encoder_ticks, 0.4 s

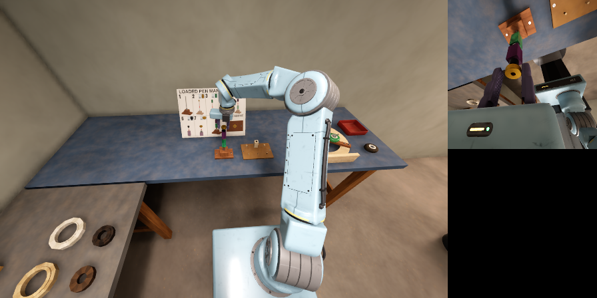R joints 17 41 50 87 -55 80 -152, 593 126 1036, -1 0 -100, -20 -98 1, 33. Torso joints 521. Camera 19 179 1507, 67 -5 -74, -7 -100 0
2238,2513,2615,3041,1417,2963,317,33,521

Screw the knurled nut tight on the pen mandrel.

2247,2532,2649,3030,1379,2985,235,0,521
